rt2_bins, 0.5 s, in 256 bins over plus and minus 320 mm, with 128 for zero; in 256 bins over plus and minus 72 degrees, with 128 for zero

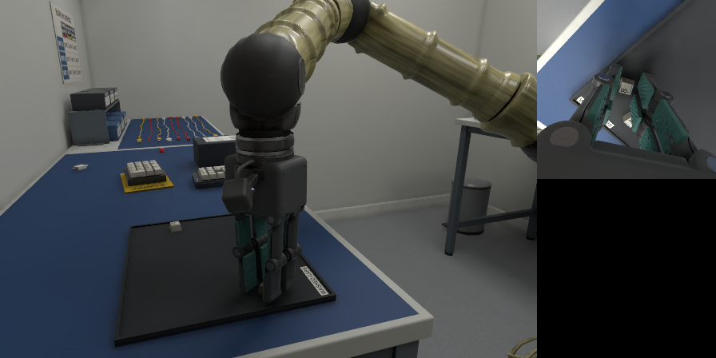R 667 129 892, 0 0 -100, 80 -60 0, 24. Camera 652 521 1129, 3 -96 -28, -100 -3 -1

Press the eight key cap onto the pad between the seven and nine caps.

0 128 128 128 127 128 129 255
